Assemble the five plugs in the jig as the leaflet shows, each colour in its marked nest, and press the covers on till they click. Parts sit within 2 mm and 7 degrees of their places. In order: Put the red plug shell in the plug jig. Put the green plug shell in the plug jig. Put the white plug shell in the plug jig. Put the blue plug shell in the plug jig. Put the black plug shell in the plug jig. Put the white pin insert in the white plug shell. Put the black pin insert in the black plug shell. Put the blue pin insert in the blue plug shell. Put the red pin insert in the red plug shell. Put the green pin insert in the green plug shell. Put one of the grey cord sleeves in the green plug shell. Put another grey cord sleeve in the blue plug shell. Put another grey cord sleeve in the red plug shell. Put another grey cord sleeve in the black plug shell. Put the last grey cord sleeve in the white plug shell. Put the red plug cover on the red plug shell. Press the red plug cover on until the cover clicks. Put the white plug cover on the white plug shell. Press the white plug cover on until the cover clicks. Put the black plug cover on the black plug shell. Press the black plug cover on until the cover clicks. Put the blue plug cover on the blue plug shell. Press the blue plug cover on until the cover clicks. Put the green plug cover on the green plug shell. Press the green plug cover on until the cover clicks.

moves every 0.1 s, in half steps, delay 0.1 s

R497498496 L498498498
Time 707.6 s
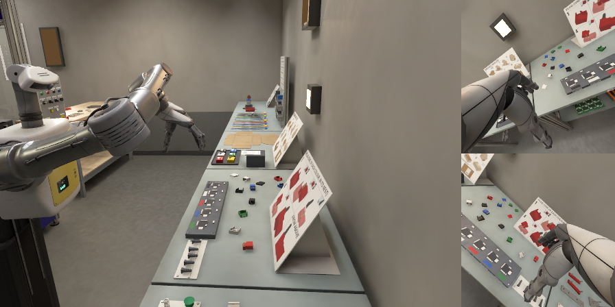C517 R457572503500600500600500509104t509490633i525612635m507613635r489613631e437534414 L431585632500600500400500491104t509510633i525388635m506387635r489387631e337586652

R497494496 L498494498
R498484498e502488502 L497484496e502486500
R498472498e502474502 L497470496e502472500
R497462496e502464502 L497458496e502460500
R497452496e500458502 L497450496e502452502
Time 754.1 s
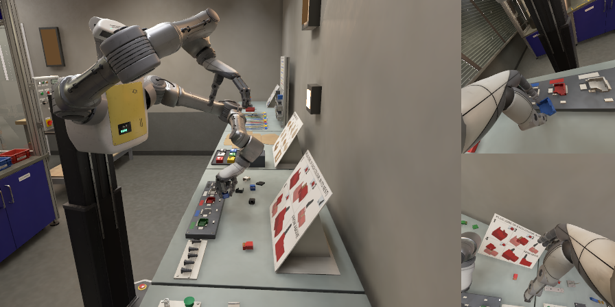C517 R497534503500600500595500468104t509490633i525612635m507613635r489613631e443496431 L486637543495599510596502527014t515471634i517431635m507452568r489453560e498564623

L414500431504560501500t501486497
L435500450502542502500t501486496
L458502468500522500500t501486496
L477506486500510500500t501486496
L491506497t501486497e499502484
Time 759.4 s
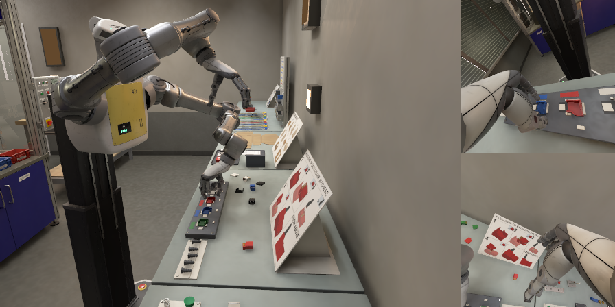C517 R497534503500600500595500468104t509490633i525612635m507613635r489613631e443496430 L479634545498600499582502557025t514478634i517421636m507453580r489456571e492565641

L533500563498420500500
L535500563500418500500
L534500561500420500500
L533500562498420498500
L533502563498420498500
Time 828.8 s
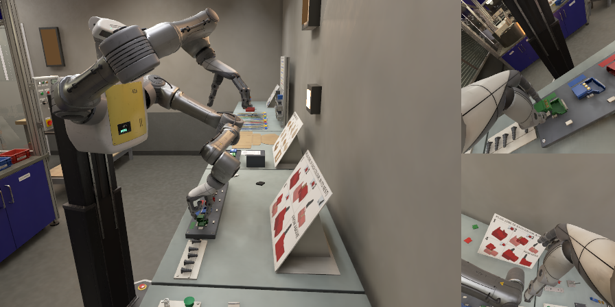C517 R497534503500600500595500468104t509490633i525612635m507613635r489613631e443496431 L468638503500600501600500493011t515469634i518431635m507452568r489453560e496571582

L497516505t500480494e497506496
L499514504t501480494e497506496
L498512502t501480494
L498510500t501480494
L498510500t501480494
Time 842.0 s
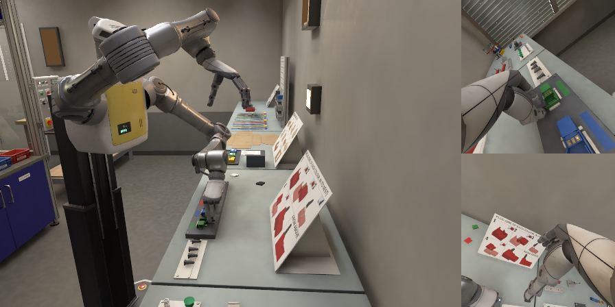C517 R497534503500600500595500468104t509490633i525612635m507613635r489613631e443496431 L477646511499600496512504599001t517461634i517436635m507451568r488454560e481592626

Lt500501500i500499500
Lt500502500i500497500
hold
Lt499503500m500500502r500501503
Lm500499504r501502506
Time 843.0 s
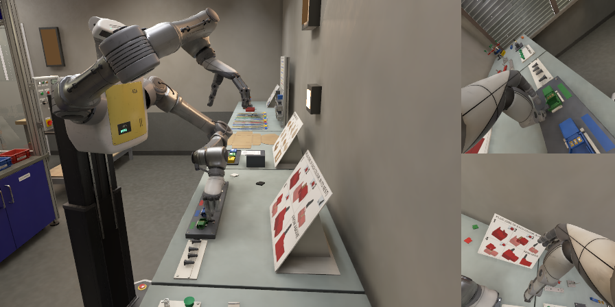C517 R497534503500600500595500468104t509490633i525612635m507613635r489613631e443496430 L477639511499600496512504599008t516466634i517432635m507454577r490457570e485588624

L485472419500498500500
L481488396m500500502r500500501
L479496384500498498500m500500501
L479498384500498498500
L477498384
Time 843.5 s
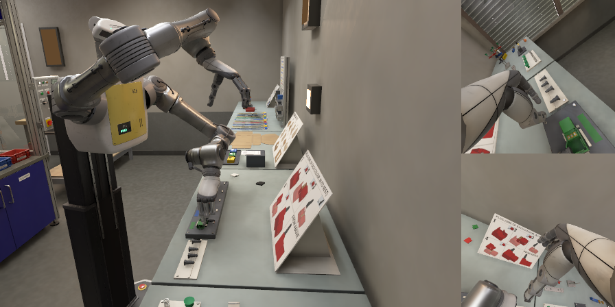C517 R497534503500600500595500468104t509490633i525612635m507613635r489613631e443496431 L473634485499600496510504599009t516467634i516431635m507453580r489457571e486591596

L477498386498498498500
L478502392498496498500
L480506406
L488514439
L493520471
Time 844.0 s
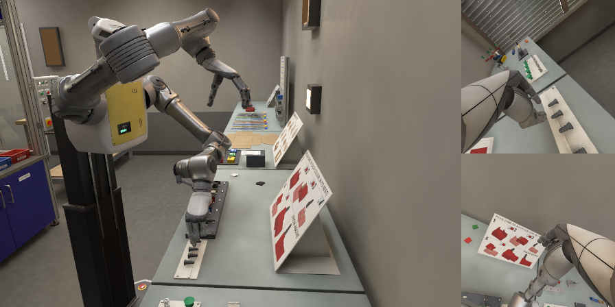C517 R497534502500600500595500468104t509490633i525612635m507613635r489613631e443496431 L468636456499600497509504600009t516467634i516431635m507453580r489457571e480590570

L497518492
L500512502
hold
hold
hold
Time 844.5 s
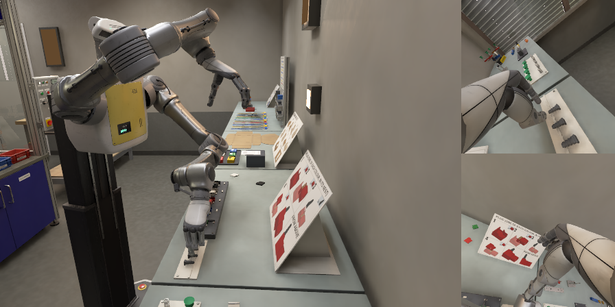C517 R497534503500600500595500468104t509490633i525612635m507613635r489613631e443496431 L468639454499600496508504600009t516467634i516431635m507453580r489457571e478591569

hold
hold
L499498504
L499498506
hold
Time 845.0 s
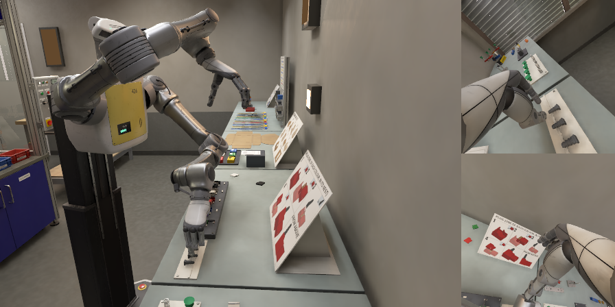C517 R497534503500600500595500468104t509490633i525612635m507613635r489613631e443496430 L468639454499600496508505600009t516467634i516431635m507453580r489457571e478592569

L498498502
hold
L496500503
L488510502
L480522499
L480536499
L484544501
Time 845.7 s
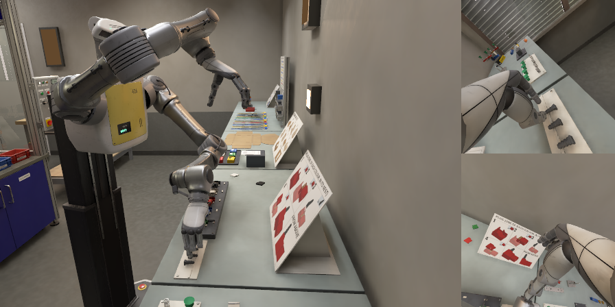C517 R497534503500600500595500468104t509490633i525612635m507613635r489613631e443496431 L465643454499600496508504600009t516467634i516431635m507453580r489457571e475594569

L492534501
L496518503
L498506502
hold
Lt500499500i500502500
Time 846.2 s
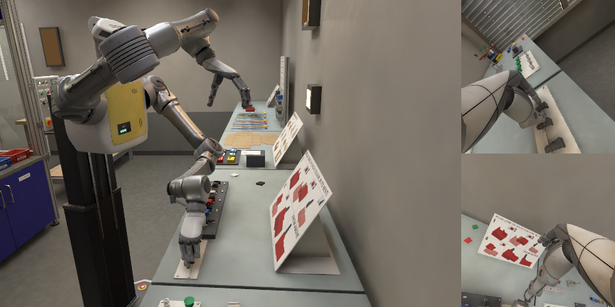C517 R497534503500600500595500468104t509490633i525612635m507613635r489613631e443496431 L464650454499600496508504600009t516467634i516431635m507453580r489457571e473597569

Lt500496500i500505500
hold
Lt501496500i501505500
Lt501497500i501505500
Lt501497500i501505500
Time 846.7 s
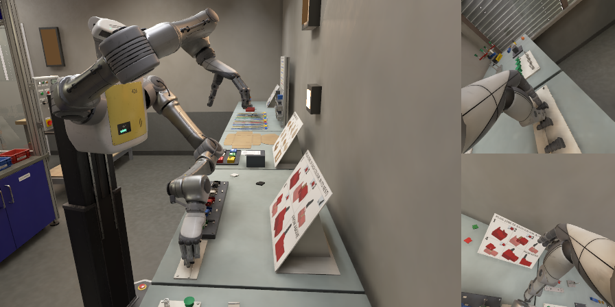C517 R497534503500600500595500468104t509490633i525612635m507613635r489613631e443496431 L464650454499600496508504600002t516463634i517437636m507453580r489457571e473597569

Lt500497500i500505500
Lt500498500i500503499
Lt500494498i501507497m500500498r500499498
Lt501492497i502509496m500500496r500500497
Lt500492497i501508497r500500497
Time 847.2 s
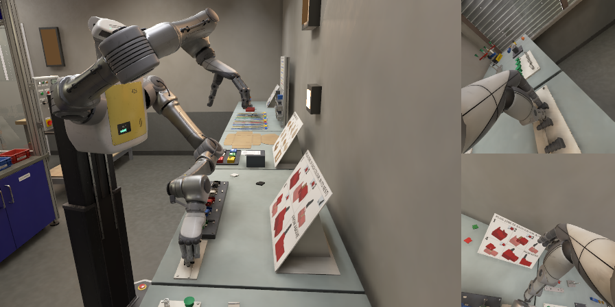C517 R497534503500600500595500468104t509490633i525612635m507613635r489613631e443496431 L464650454499600496508504600000t516463634i518440635m507453578r489456570e473597569

Lt501490498i501508498m500500497r500500497
Lt501490498m500500497r500500497
Lt501491498m500500497r500500497
Lt501491497m500500497r500500497
L498498502t501491497m500500497r500499497
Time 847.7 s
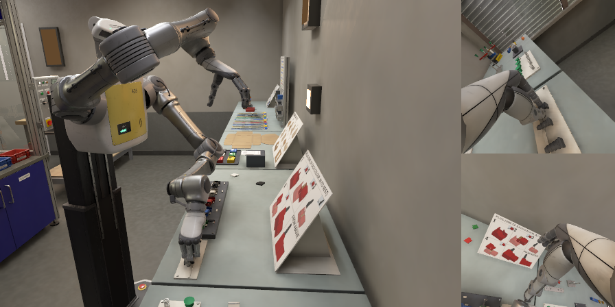C517 R497534503500600500595500468104t509490633i525612635m507613635r489613631e443496431 L464650454499600496508504600000t517462634i517439636m507453574r489456565e473597569

L498492502t501492497m500500497r500499497
L498484502
L498472502t500492498m500500497r500499498
L503466506t500491498
L520470525t500491498m500499497
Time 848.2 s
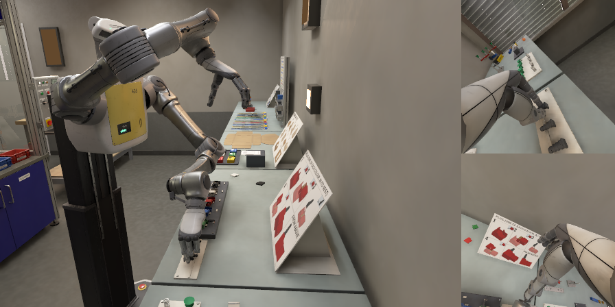C517 R497534503500600500595500468104t509490633i525612635m507613635r489613631e443496431 L464645454499600495508505600000t516462634i517440636m507452569r489455561e475595569

L542478546t500491497r499499499
L554486558t500491497
L561492565t500491497e542476558
L562494567t500491497e540474560
L560494567502502500500t500491497
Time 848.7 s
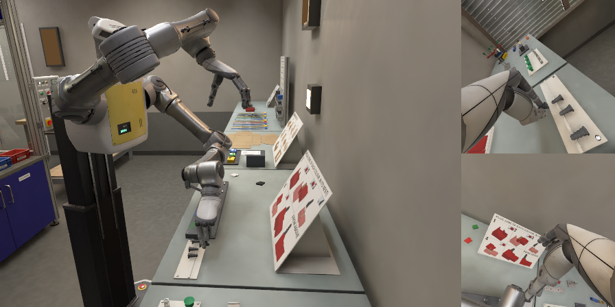C517 R497534503500600500595500468104t509490633i525612635m507613635r489613631e443496430 L479641469500600495508505600000t517462634i517440636m507451568r488454560e484591584

L551496573t500491497
L543494578t500491498
L530494584t500491498
L519494588t500491498
L511496589t500491497
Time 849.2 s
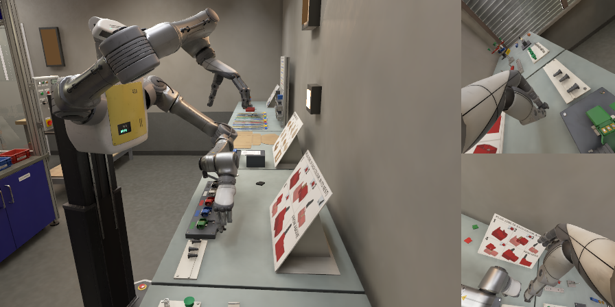C517 R497534503500600500595500468104t509490633i525612635m507613635r489613631e443496430 L490640491500600496509504599000t516462635i517439636m507451568r488454560e489587606

L505496588t500491497
L496494588500502502500t500491497
L490496589t500491497
L478496587t500491497
L467496584t500491497
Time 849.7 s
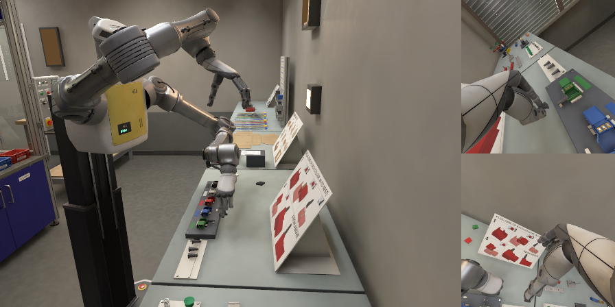C517 R497534503500600500595500468104t509490633i525612635m507613635r489613631e443496430 L488639515500600495510505599000t517462634i517439636m507451568r488454560e486583630

L461496582t500491497
L460496574t500491498
L467498558t500492498
L478500538t500491497
L486500523t500491497
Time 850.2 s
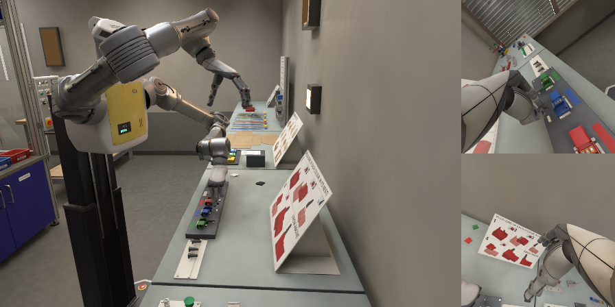C517 R497534503500600500595500468104t509490633i525612635m507613635r489613631e443496430 L480638533500600495510505599000t516462634i517439636m507451568r488454560e479581647

L490498512t500491497
L494498503t500491497
Lt500491497
Lt500491498
Lt500491498
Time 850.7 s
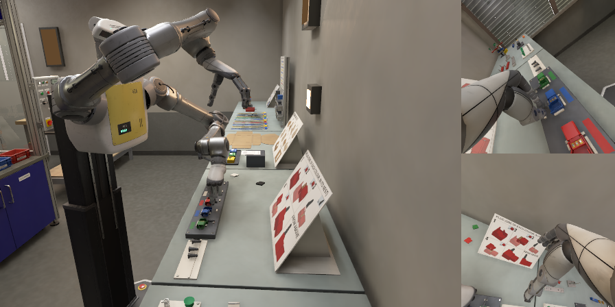C517 R497534503500600500595500468104t509490633i525612635m507613635r489613631e443496431 L479638535499600496510504599000t517462634i517439636m507451568r488454560e478580649

Lt500491498
Lt500491497
Lt500491497
Lt500491497
Lt500491497i502509497
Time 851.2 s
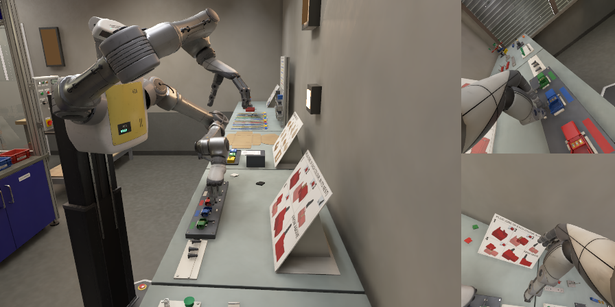C517 R497534503500600500595500468104t509490633i525612635m507613635r489613631e443496431 L479638535499600496510504599000t517462634i517439636m507451568r488454560e478580649

L497498496t500491497
Lt499491497
Lt500492497i501509497
Lt500491497
L496500501t500491497
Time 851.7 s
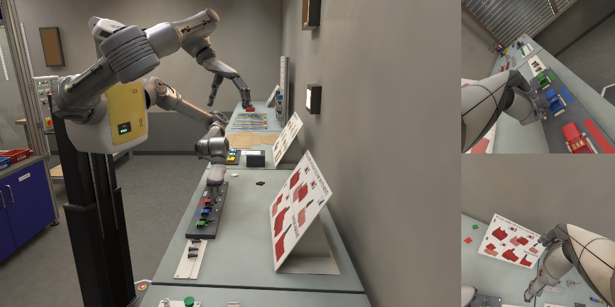C517 R497534503500600500595500468104t509490633i525612635m507613635r489613631e443496431 L479638534499600496510504599000t517462634i518440636m507451568r488454560e479581648

L496506501t500491498
L498514500t499491498
L498520500t500491498
L498520500t500491497
L498516500t500491497
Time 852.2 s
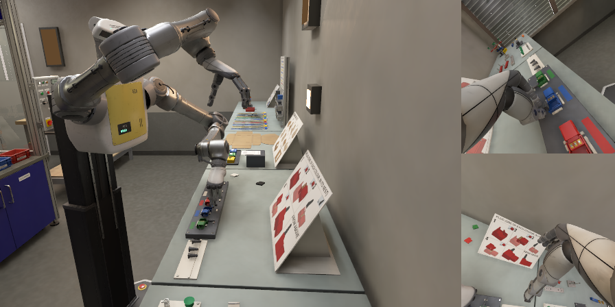C517 R497534503500600500595500468104t509490633i525612635m507613635r489613631e443496431 L479642535499600496510504599000t516462634i518440636m507451568r488454560e477582648

L500508500t500491497
L500504498t500491497
L500506498t500491497
L498508500t500491497
L496506501t500491497
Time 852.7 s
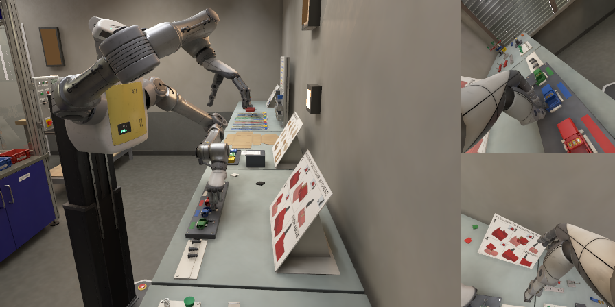C517 R497534503500600500595500468104t509490633i525612635m507613635r489613631e443496431 L479645535499600496510504599000t517462634i518440636m507451568r488454560e477584648

L496504501t500491497
Lt500491497
L498500498t499491498
Lt499491498
Lt500491497
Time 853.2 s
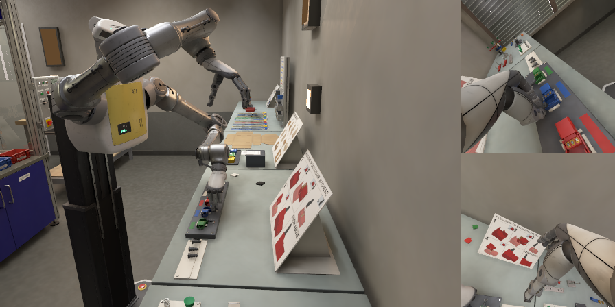C517 R497534503500600500595500468104t509490633i525612635m507613635r489613631e443496431 L479646535499600496510504599000t516462634i518440636m507451568r488454560e476584648

Lt500491497
Lt500496499i501504499
Lt500500501i500501500
Lt500501500i500499500
hold
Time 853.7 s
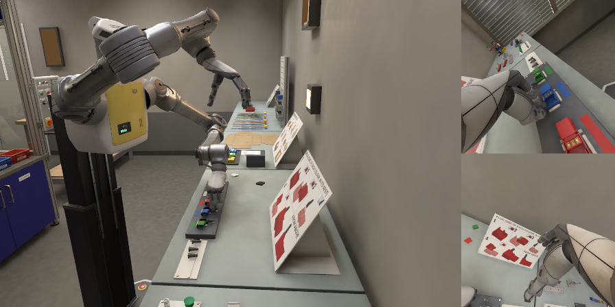C517 R497534503500600500595500468104t509490633i525612635m507613635r489613631e443496431 L479646535499600496510504599002t516463635i518439636m507451568r488454560e476584648

Lt500501499i500499499
Lt500501500i500499500
Lt499505500i499495500m500500501r500500501
Lt499504500i499494500m500500502r500502505
Lt500502500i499496500m500501508r500501506
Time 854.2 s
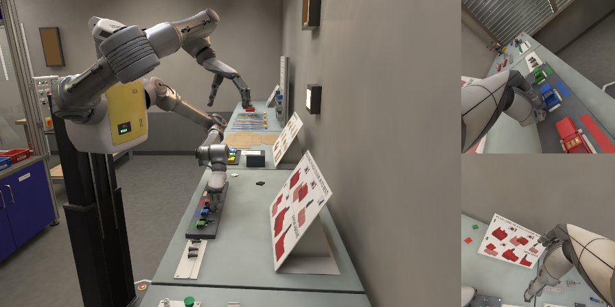C517 R497534503500600500595500468104t509490633i525612635m507613635r489613631e443496431 L479646535499600496510504599008t516467634i517434636m507451569r489454562e476584648

Lt500499500m500501505r501501506
L498486500m500501507r501501506
L498464500m500500506
L496450487t500501500i500499500r500501503
L492448463
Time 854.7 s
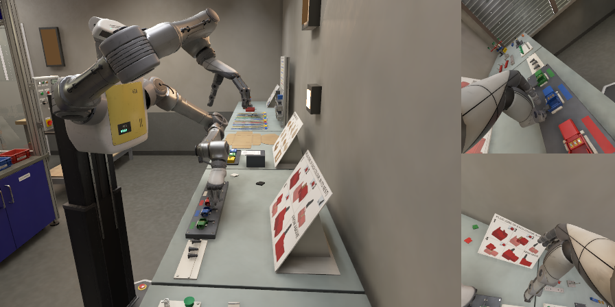C517 R497534503500600500595500468104t509490633i525612635m507613635r489613631e443496431 L479639534499600495510505599008t516467634i517432636m507453579r489456571e478582647

L489462433m500500501
L486480403
L483492385
L482498381
L480498380
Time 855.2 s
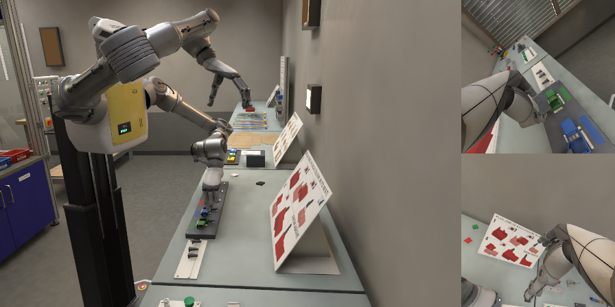C517 R497534503500600500595500468104t509490633i525612635m507613635r489613631e443496431 L476635508499600496510504599009t516468634i517431636m507453580r489457571e485589622

L480498382498498498500
L481498384
L481498384
L483500385
L484504393
